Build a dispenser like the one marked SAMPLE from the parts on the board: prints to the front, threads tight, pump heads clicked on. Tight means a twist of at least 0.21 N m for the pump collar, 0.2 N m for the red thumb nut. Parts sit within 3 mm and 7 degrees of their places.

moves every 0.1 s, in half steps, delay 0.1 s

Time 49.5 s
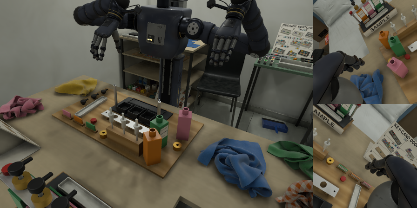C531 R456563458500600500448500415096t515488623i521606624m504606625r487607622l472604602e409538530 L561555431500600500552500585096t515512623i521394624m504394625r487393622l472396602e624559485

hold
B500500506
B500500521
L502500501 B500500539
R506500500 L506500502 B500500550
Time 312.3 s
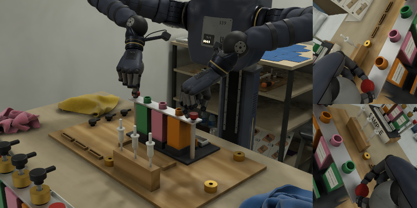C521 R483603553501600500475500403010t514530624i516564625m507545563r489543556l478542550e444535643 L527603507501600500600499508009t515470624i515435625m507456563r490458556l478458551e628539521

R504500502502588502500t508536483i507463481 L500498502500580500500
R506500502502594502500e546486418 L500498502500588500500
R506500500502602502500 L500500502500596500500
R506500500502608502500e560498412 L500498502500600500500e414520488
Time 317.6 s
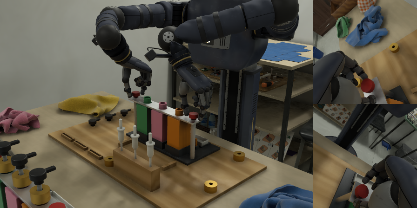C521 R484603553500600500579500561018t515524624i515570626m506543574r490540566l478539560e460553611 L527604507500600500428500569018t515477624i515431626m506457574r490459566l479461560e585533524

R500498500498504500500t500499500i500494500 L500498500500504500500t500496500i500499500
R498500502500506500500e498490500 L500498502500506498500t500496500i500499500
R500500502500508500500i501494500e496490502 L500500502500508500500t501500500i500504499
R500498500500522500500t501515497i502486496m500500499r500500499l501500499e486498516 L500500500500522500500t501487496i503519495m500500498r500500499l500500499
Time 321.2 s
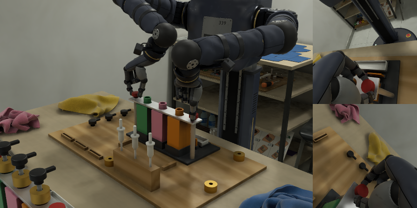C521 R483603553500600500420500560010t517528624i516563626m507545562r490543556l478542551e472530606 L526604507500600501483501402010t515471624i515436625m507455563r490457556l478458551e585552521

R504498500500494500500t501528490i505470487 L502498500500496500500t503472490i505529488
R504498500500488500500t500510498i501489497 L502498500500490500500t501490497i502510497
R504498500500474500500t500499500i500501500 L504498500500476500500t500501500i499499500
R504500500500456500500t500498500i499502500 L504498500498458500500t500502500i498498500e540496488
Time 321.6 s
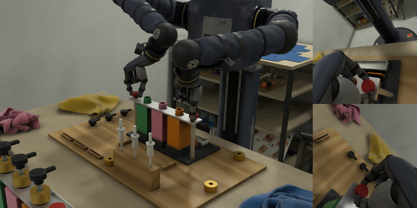C521 R483603553500600500418500557011t517528624i516563626m507545562r490543556l478542551e472530606 L526604507500600500486500401011t515471624i517436626m507455563r490457556l478458551e586552521

R502500500500428500500t500497500i500502500 L502500500498432500500t501503500i499497500
R500498502500404500500t500496500i501502500e466470544 L500500500500410500500t501503500i500497500e592494484
R500498502500394500500t499496500i501505499m500499505r500500503l500499503 L500500502500400502500t501505500i501495500m500500502r500500503l500502503
R502498502500392500500t498497500m500499506r500499503e452478564 L500498502500400502500t500503500m500502507r500501504
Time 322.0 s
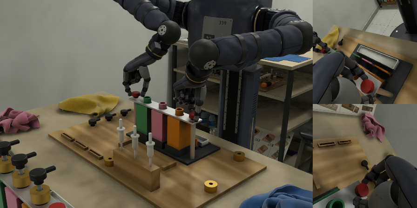C521 R484603553500600500401500512016t517525624i515568626m507545562r490543556l478542551e467526612 L527604507501600499532499405016t515475624i515432626m507455563r490457556l478458551e599552518

R500500502500392500500t498499500i499502499m500500506r500498507l501498506 L500498502500400502500i500499499m500501509r500502507l501502506
R500500502498392500500m500500506r500499504l501499503e442500580 L500498502500400502500r500501504l501500504e590476510
R498500502498396500500m500500506 L500500502500402502500i499501500m500499504r500499503l500500502
R498498502500400500500m500499503r500500502l500500502e450514580 L498500502500406502500r500500502l500500502e554454516
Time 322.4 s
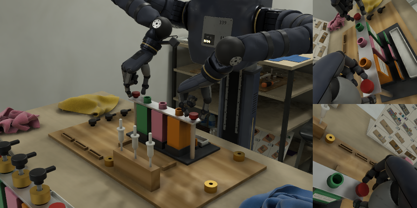C521 R484603553500600501417500445020t516522624i515571625m507544569r490541561l478540555e456523627 L527604507501600500582499443020t515477624i515429625m507457571r490459562l478460556e620549518

R498500500500410500500m500500502l500500503 L498500502500416502500r500500502
R498500500498420498500r500500502l500500502e476506552 L500498500500426502500e516446514
R498502500500426498500r500500502l500500502 L500500500500432500500r500501501l500500501
R498498498500432498500e488502528 L500500500500436500500r500501501e496472506
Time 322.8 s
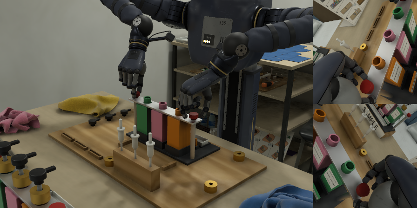C521 R484603553499600501479500402020t515522624i515571625m507543574r490541564l478539558e448526640 L527604507500600500599500511020t515478624i515429625m507456573r490459565l478460558e627539521

R496500498500436498500r500499501 L500500500500438500500m499500501r500501501
R496498498498436498500e476552518 L500500500500440500500
R498500500498436500500 L498500500498440500500l501501501
R498500502500432500500 L498500500500438500500
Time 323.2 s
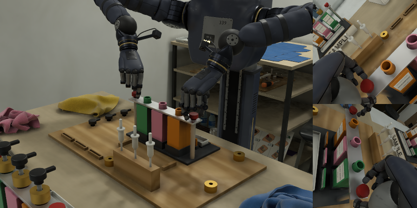C521 R484603553500600501522501402020t515522624i515571625m507543574r490540566l478539560e445530645 L527604507500600500587500549020t515478624i515429625m506456574r490460566l478460559e625534522

R498500500500430500500 L498498500500436500500
R500502500500424500500 L500500500500430500500
R500502500500412500500 L500500500500418500500
R500500500500400500500e520542432 L500500500500408498500e414484502
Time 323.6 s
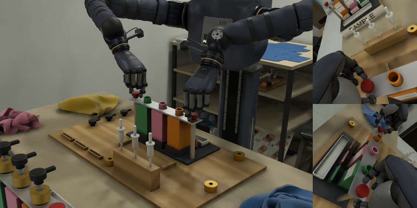C521 R484603553500600500571500430020t515522624i515571625m507543574r490540566l478539560e442544643 L527604507500600500551500586020t515478624i515429625m506456574r490460566l479461560e617532522

R500500498500392500500 L500502500500402498500
R500500498500390500500e546518408 L500502502500400498500e404494510
R500502500500390502500 L500502502500398500500
R502500500500398502500e558504414 L500500502500404500500
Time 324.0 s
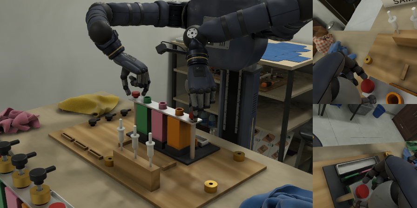C521 R484603553501600500600499498020t515522624i515571625m507543574r490540566l478539560e448552627 L527604507500600500483500599020t515478624i515429625m506456574r490460566l479461560e599530522

R502500500502416502500 L500500502502420498500
R500500500502440502500 L500500502502442498500
R498500500500470502500 L500500502500470498500
R498500500500490504500 L500500502500492500500
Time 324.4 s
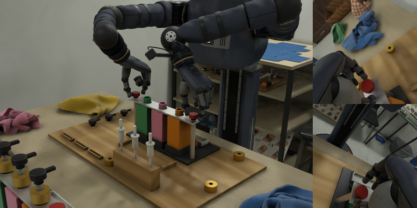C521 R484603553501600500582499557020t515522624i515571625m507543574r490540566l478539560e458553613 L527604507500600500431500573020t515478624i515429625m506456574r490460566l479461560e586533524

L500500502
hold
Rt500504500i500496500 Lt500496500i500505500
R500500500500502500500 L500500500500502500500
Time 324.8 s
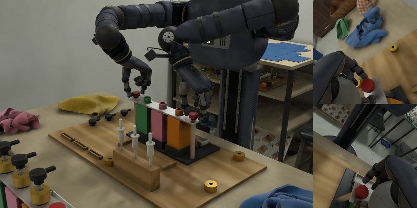C521 R484603553500600500580500560020t515522624i515571625m507543574r490540566l478539560e459553612 L527604507500600500429500570020t515478624i515429625m506456574r490460566l479461560e585533524

R500498500500504500500t499504500i500496500 L500498500500504500500i500506500
R500498502500506500500t499499500i500496500 L500498500500504500500t500497501i500506500
R500500502500506500500t500499500i500496500 L500500500500504500500t500497500i500501499
R500500500500504500500i500496500e498492506 L500500502500506500500t500496500i500500499
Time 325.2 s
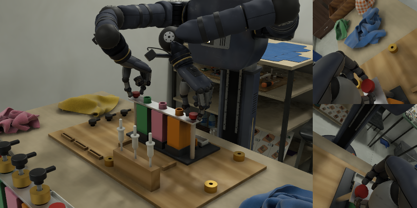C521 R484603553500600500581500558015t515525624i515567625m507543574r490540566l478539560e459553612 L527604507500600500430500572014t515473624i515433626m506456574r490460566l479461560e585533524

R500500500500510500500i500496500 L500500502500510500500t501491498i502513497m500500499l500500499e506490502
R500498500500526500500t500503500i500498500 L500498500500526500500t502478493i505528491m500500497r500500498l500500498
R500500500498548500500t502517496i503484495m500500498r500500499l501500498 L500498500500546500500t503466485i507539482r500500497l501500497
R500500500498576500500t502526492i504476490m500500497r500500497e452500564 L498500500500572500500i505536482m500500497r500500497
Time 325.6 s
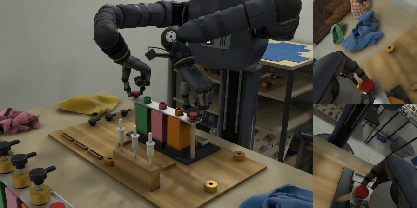C521 R484603553500600501585500553014t515524624i515564626m507543574r490540566l478539560e457552614 L527604507500600500435500576011t515471624i515434626m506456574r490460566l479461559e587531524

R498500500500598500500t503523492i504478491m500500497l501500497 L496500500500592500500t506464483i504538480m500500497r500500497l501499497
R498500500500606500500t503525491i505476490m500500497r500500497e448486590 L498498502502598502500t507464483m500500497r500500497
R498500500498608500500t504528489i505472487m500500497r500500497l500500498 L500498502502598502500t507468486i506534484m500500497r500500497l500500498e592500494
R500500504498606498500t506531487i500469484m500500497r500500497l500500498 L500498502500598502500t505473490i505529488m500500497r500500497l500500498
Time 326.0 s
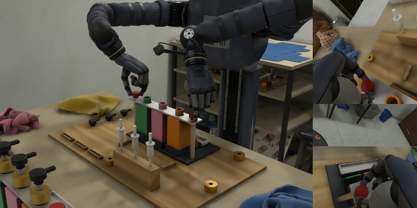C521 R484603553499600500599501487010t513528624i521562625m507544570r491540563l479539557e447551629 L527604507500600500494500600009t514470624i515436626m506456569r490460561l479460555e601530522

R500498504498600498500t511534485i496468482m500500497r500500497l500501498e478454570 L498498504500594500500t503481494i503521493m500500497l500500498
R498498500498588500500t512532487i501470485m500500497r500500497l501501498e494434548 L498500504500580500500t503478492i505525490m500500497r500499497l500499498
R496498500498576500500t512535484i504467482m500500497l500501498 L498500502500570502500t503475490i505530487m500500497l500499498
R496500502498570500500m500500497r499501498l500501498 L498498504502564502500t504469487i505535484
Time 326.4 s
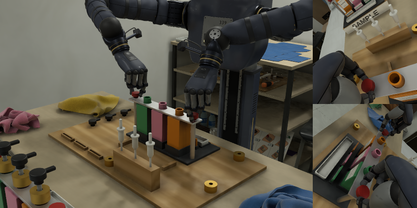C521 R484603553500600501566501425010t513528624i517562625m507544566r491540559l479540554e442541643 L527604506501600500557500582010t515470624i516435626m506456565r491460558l479460553e618532521

R498500504500566500500m500501498 L498498506502560500500t507466485i502537481m500499498r499499499l500499499e534508504
R500500504500564500500t506534485i506466482m500501498l500501498e520444494 L498498504502558500500t509464483i504538479
R500500504500562502500r500501499e516466490 L500498504502558500500i507538480r499498499
R500500504502566502500 L500498504502558500500i508537481l500499500
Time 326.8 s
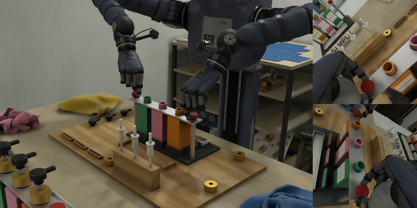C521 R484603553501600500522500403009t517529623i516563625m507545563r490541557l478541552e445528645 L527604506500600499587500549010t514471624i515436626m506455562r490459556l478459551e626534522

R498500504500570502500 L500498506502564500500
R500500504500574502500t504533485i507466483r500502499 L500498506502568500500
R500500504500580502500e528484448 L500498506502572500500
R500500504502586502500 L500498506502578500500
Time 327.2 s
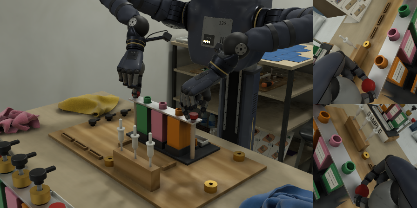C521 R484603553501600500473500404009t518530623i515563625m507545563r490542556l478542551e449525640 L527604506500600499600500505010t517470624i515436626m506455562r490458556l478458551e627541521

R500500504502592502500i507465482e546484428 L502498506502584500500
R500500504502600502500 L502498506502592500500
R502500506502606502500e560496418 L502498506502598498500
R502500504502608502500 L502496506502600498500t503465483i508538480r500499500
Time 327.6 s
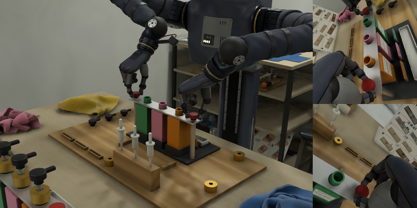C521 R484603552501600499425500434010t518529623i515563625m507545563r490543556l478542551e457522626 L526604506500600499589500455010t518470624i515436626m506455562r490457556l478458551e619549518

R502500504502610502500e558516426 L504496506502602498500t502465484i508537481
R502500504502610502500 L504496504500602500500t502467485i507536482
R504500504502602500500 L504496504500596498500t503464483i508538480e398500514
R504500504502582500500t502533486 L504496502500578498500t503465484i508537481
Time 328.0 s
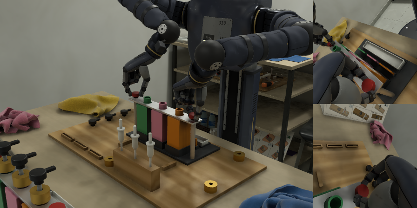C521 R483603553500600499400500507010t518529623i516563625m507545562r490543556l478542551e469525611 L526604506499600500536500407010t517470624i515436626m506455562r490457556l478458551e598552518

R504500502502558500500 L504496502500556498500t503466485i507536482
R504500502502530500500 L506496502500530498500t502470488i506533485r500500499
Rt501533486 Lt502473490i506529488
Lt502469487i506533485
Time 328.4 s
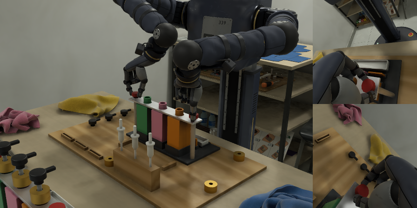C521 R483603553500600500419500558010t518529624i516563625m507545562r490543556l478542551e473530606 L526604507499600501484501401010t516471624i515436626m506455562r490457556l478458551e586553521

L504496500t503465484i507536482
Lt504463483i508538481
R506500502500500500500 Li508538480
hold
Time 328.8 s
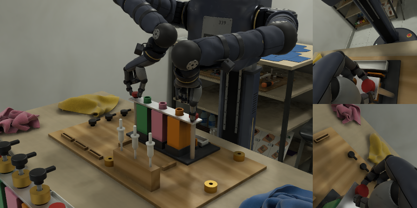C521 R483603553500600500419500558010t518529624i516563625m507545562r490543556l478542551e473530606 L526604507500600501484501401010t515471624i515436626m506455562r490457556l478458551e585553521

Rt500533485i507465481
R502498502500500500500
hold
hold
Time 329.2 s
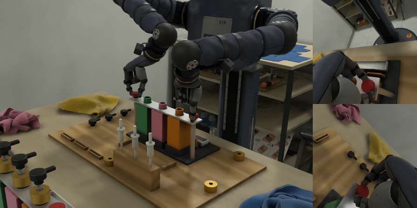C521 R483603553500600499420500559010t517529623i515563625m507545562r490543556l478542551e473530606 L526604507500600501484501401010t515471624i515436626m506455562r490457556l478458551e585553521

hold
R502498502500500500500
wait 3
R504498502500494500500t500529488i506469485 L504496500498496500500t504468487i507533485
R506500502502486500500t499513497i502486496 L504496500498490500500t501486496i502515496
R506500502502472500500t500499500i500501500 L504496500500474500500t500501500i500499500
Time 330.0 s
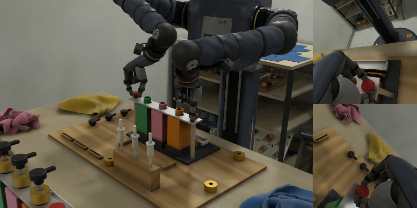C521 R483603553500600499419500559010t517529623i515563625m507545562r490543556l478542551e472530606 L526604507500600500484500401010t515471624i515436626m506455562r490457556l478458551e586552521

R506500502500454500500t500498500i500502500 L504496500500456500500t500502500i500498500
R504500502500428500500t499497500i500502500 L504498500498430500500t501503500i500498500
R502498502500404500500t499496500i500502500e466470544 L502498502500410500500t501503500i500497500e594496486
R502498502500394500500t499496500i500503500m500499504r500498504l500499503 L500500502500400500500t500505500i500495499m500501504r500502504l501502502
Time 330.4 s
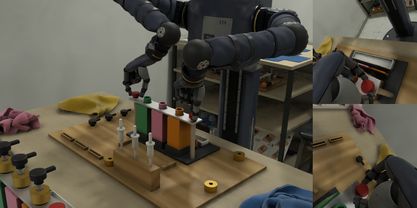C521 R484604553500600500407500537014t518527624i515567625m507545562r490543556l478542551e470527609 L527604507500600500507500400014t515473624i515433626m506455562r490457556l478458551e595553519

R500498502500392500500t498497501i500504500m500499506r500499503e450478566 L498500502500398502500i500496499r500501503l500501503
R498500502500392500500i500503500m499500507r500498506l501498506 L500500502500400502500t500502500i500499500m500500506r500502506l501502505
R498498502500394500500i500501500m499500506r500499504l500499503e444498580 L500498502500400502500m500500506r500500504l500501504e588476510
R500500502498398500500m500500502 L498500502500404502500m500500504r500500503
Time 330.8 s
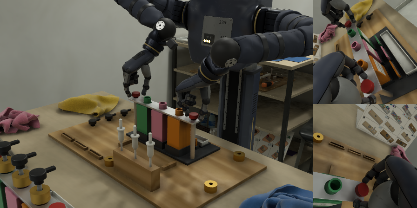C521 R484603553500600501412500453020t516522624i515571625m507544568r490541560l478540554e459523622 L527604507501600500577499436021t515478624i515428625m506456567r490459560l478460554e616552518

R500498500498404498500i500499500m500500502r500500502l500500502e452512576 L498498502500410502500m500500502r500500502l500500502e554456514
R498500500500412498500m500500502r500500502 L500498502500418502500m500500502r500500502
R496500500500420500500r500500502e472510554 L500500502500426502500m500500502r500500502l501500502
R498502500500426498500m500500502r500500502l500500501e484500540 L500502502500430502500m500500502r500500502e504456510
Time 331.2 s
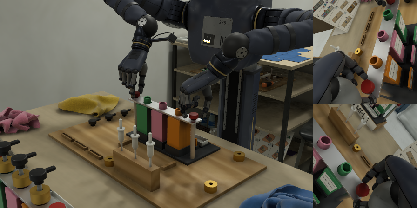C521 R484603553499600501457500410020t515522625i515571625m506543571r490540563l478540557e450525638 L527603507501600500599499490020t515478624i515429626m506456571r490459563l478460557e627543520

R498498500500432498500m500500502r500500502l500500501 L498500500500434500500m500500502e494448510
R498498498498436498500 L500498500500438500500r500501501l500501501
R496498498498436500500e474552518 L500500500500440500500
R498500498498436500500l501499501 L498500500500438500500m500500501
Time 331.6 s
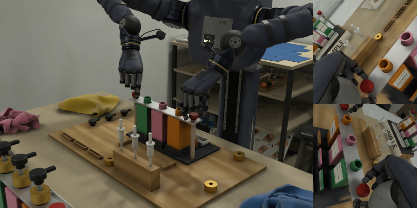C521 R484603553500600501515501401020t515522625i515571626m506543574r490540566l478540559e447526644 L527604507500600500590500544020t515478624i515429626m506456573r490459565l479461559e626534522

R498502500500432500500 L498500500500436500500
R498500500500430500500 L498500500500436500500
R500500500500424500500 L500500500500432500500e446482500
R500500500500412500500 L500500500500420500500
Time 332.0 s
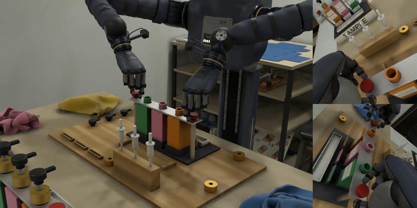C521 R484603553499600500554500416020t515522625i515571626m506543574r490540566l479539560e442540645 L527604507500600500566500575020t515478624i515429626m506457574r490460566l478461560e620532522

R500500500500402500500e518544436 L500500500500408498500e414482504
R500502500500396500500 L498500500500402498500
R500502500500392500500e544520410 L500500500500400498500e406494510
R500502500502390502500 L500502502502400500500
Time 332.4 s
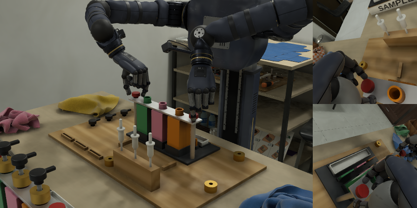C521 R484603553500600500597500476020t515522625i515571626m506543574r490540566l479539560e445550633 L527604507500600500502500600020t515478624i515429626m506457574r490460566l478461560e603528522

R502498500500398502500 L500500502502406500500e422510512
R502500500500416502500 L500502502502422498500
R500500500502440502500 L500500502500442498500
R500500500502470504500 L500500502500470498500
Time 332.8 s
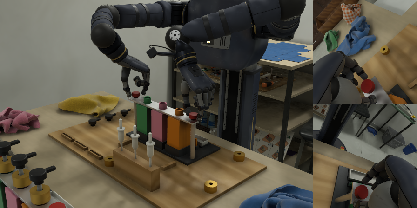C521 R484603553501600499589499546020t515522625i515571626m506543574r490540566l479539560e456553616 L527604507499600500440499580020t515478624i515429626m506457574r490460566l478461560e588530525

hold
hold
Rt500503500i500498500 L500500502500502500500t500499500i500503499
R500500500500504500500t500506500i500495500 L500500500500504500500t500495500i500507499
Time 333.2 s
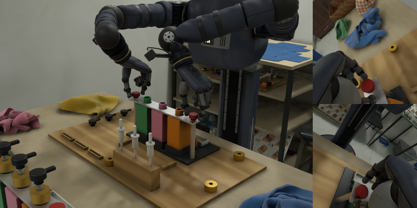C521 R484603553500600500582500557020t515522625i515571626m506543574r490540566l479539560e459553613 L527604507500600500430500571020t515478624i515429626m506457574r490460566l478461560e585531525

R500500500500506500500t500506500i500494500 L502500500500504500500i500506500
Rt499501500i500494500 L502500500500504500500t500496500i500501500
R500498500500504500500i500494500 L500500500500506500500t500496500i500498500
R500500500500508500500i501494500e496490508 L500500500500508500500t500496500
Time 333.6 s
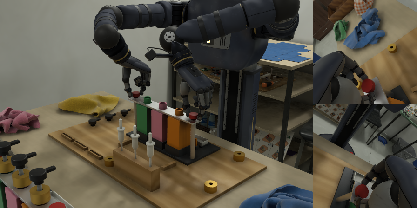C521 R484603553500600500583500555014t515526625i515566626m506543574r490540566l479539560e458553613 L527604507500600500432500573013t515473624i515433626m506457574r490460566l478461560e585531525

R500500500500522500500t501510498i501492498e488492514 L500500500500522500500t500499500i500502500
R500500500500542500500t502525492i503479492m500500497r500500497l500500498 L500500500500542500500t501486496i502516496m500500498r500500499l501499499e528488496
R500500500500570500500t504538484i506467483 L500500500500566500500t503473489i505529489m500500497r500500497l501500497
R500500500498594500500t506540482i508464481m500500497r500500497l501500497 L500498500500586502500t504463483i507536483m500500497l501500497e570484490
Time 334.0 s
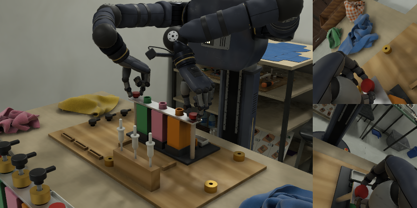C521 R484603553500600500589500545012t514526625i515563626m506543574r490540566l479539560e455552616 L527604507500600500441500581012t515471624i515433625m506456574r490460566l478461560e589530524

R500500502498606500500t506540482i508464480m500500497r500500497l501501497 L500498500500596502500m500500497r500500497l501500497
R498500502498606500500m500500497e454478590 L498498500500598500500t508465483m500500497r500500497l501500497
R498500502498604500500m500500497r500500497l500500498 L500498500500596500500m500500497
R500500502498602500500m500500497r500500497l500500498e478454570 L502498500500594502500m500500497r500500497l500500498e592514496
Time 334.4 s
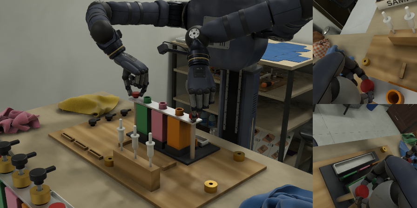C521 R484603553499600500595501470010t513528624i515562625m506544569r490540561l479540555e445549634 L527604507501600500509500600009t514469624i515435625m506456570r490460562l479461556e605529522

R500500502498590498500e492438550 L500498500500584502500
R498500502498578498500m500500497r500501497l500501498 L498498502500572502500t503465483m500500497r500499497l500499498
R498500502500570500500 L498498502500564502500
R498498502500566500500t509539482m500500497r499501498l500501498e524422502 L498498502500560500500i507535483m500500497
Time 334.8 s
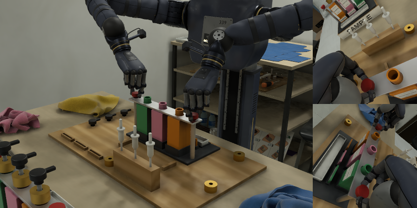C521 R484604553500600500556500417010t512529624i515563625m507544566r491541558l479540553e443538644 L527604507500600500565500576009t517469624i515435625m506456566r490460559l479461553e621532522

R500500504500562500500e524436496 L498498502500558500500m500499498r499499499l500499499
R500500504500562502500e510476494 L498498502500558500500
R500500504500564502500i508463481m500501499r500502499l500501499e498514490 L498498502500558500500
R500500504500568502500e492534484 L498498504500562500500r500499499l500499499
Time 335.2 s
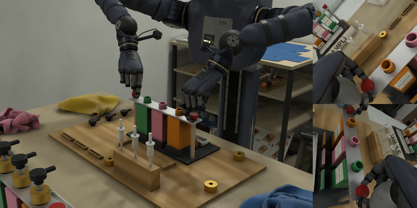C521 R484603553500600500513500401009t512529624i515563625m507544563r490541556l478541551e446527644 L527604507500600500591500542009t516469624i515435625m507455563r490459557l479459552e626535522

R500500504500572502500 L500498504500566502500
R500500504500578502500t509537483 L500498502502572500500
R500500504500584502500 L500498504500578500500
R502500504500588500500 L498498504500582500500
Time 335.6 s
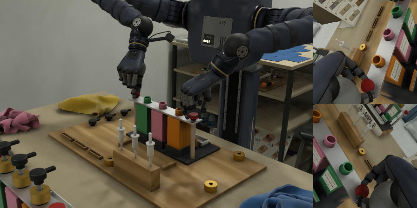C521 R484603553500600500461500408010t514530624i515564626m507545563r490543556l478542551e447531638 L527604506500600500600500495009t516469624i515435625m507455563r490458556l478458551e627541521

R502500504502596500500e548490420 L500498504500590500500
R502500502502604502500 L500498504500596500500
R502500502502606502500e566490416 L500498504500600500500
R502500502502608502500 L500498504500600498500e396510498
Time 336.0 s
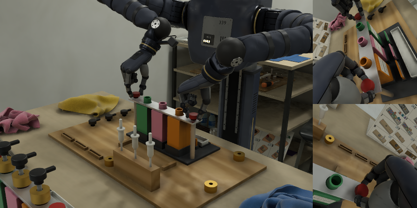C521 R484603553500600499411500454010t516530624i515564626m507545563r490543556l478542551e456530623 L527604506500600500577500437009t516469624i515435625m507455563r490458556l478458551e616550518

R502500502502608500500 L500498504500600498500
R502500502502604500500 L500496504500598498500
R502500502502586500500e540516458 L502496504500584498500e414498514
R504500502502564500500e538494470 L502496504500564498500
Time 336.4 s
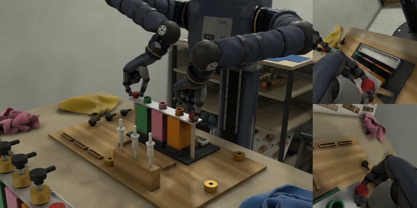C521 R484604553500600499404500529010t517529624i515564626m507545563r490543556l478542551e466532610 L526604506499600500516500401009t516469624i515435625m507455563r490458556l478458551e595552519

R504500502500536500500 L502496504498536496500
L502496504498514496500
R502500502502502500500
Lt502465484m500500499r500499500
